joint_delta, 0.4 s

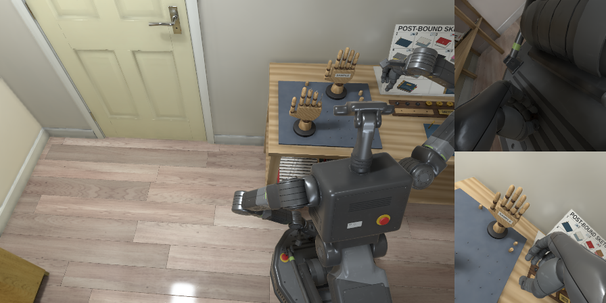R joints 161 50 -81 111 -79 112 -107, 442 -220 1036, 0 0 -100, 97 -23 0, 28, tips 15 25 125, 21 68 125, 4 68 126, -13 69 122, -28 72 109. L joints 48 30 -114 94 19 -21 -5, 146 35 268, 0 0 -100, 26 97 0, 8, tips 14 -34 125, 21 -59 127, 4 -56 125, -13 -73 122, -28 -75 109. Torso joints 64. Base. Camera -347 490 1917, 56 -6 -83, -16 -99 -4

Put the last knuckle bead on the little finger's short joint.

R500500500500500500500501t500500500i500500500m500500500r500500500l500500500 L504511503530498481502492t499494498i500504499m500503499r500500500l500500500 B500500500
